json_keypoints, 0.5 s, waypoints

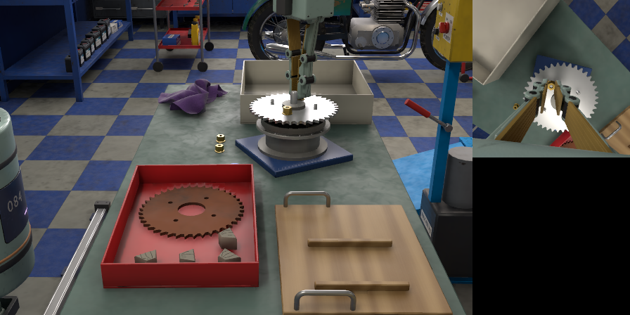R 728 262 146, 0 0 -100, 56 -83 0, 16. Camera 635 -1069 561, -4 91 -41, 100 4 -1
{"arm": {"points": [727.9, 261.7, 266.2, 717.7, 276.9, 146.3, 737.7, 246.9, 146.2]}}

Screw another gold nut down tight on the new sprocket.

{"arm": {"points": [728.1, 261.7, 266.4, 709.9, 279.9, 146.5, 745.9, 243.7, 146.4]}}
